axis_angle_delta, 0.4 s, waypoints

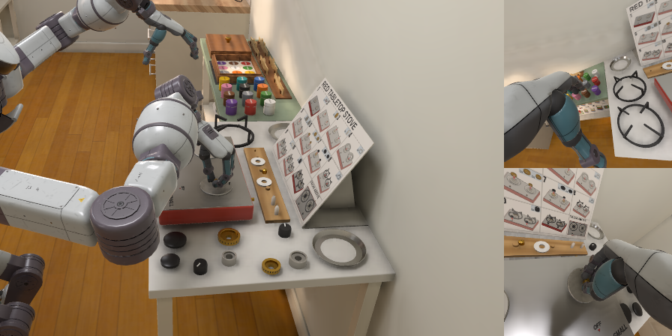R 739 -81 91, 0 2 -100, 76 -65 -1, 3, tips 21 46 152, 34 71 154, 9 68 154. L 644 414 243, 1 0 -100, -94 -34 -1, 119, tips 22 29 142, 30 -145 144, 6 -145 145. Base. Camera 576 -1195 843, 19 82 -53, 98 -18 8

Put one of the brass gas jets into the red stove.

right position: 0.2 0.0 0.0; rotation: -0.02 0.01 -1.00 35.8; gripper: 0.0; thumb: 0.0 0.8 -0.2; index: -0.2 -0.7 -0.3; middle: 0.0 -0.4 -0.2
left position: -0.1 0.1 0.0; rotation: -0.73 -0.68 -0.08 0.1; thumb: 0.0 0.1 0.0; index: 0.0 0.0 -0.1; middle: 0.0 0.0 0.0
base: 0.0 0.0 0.0
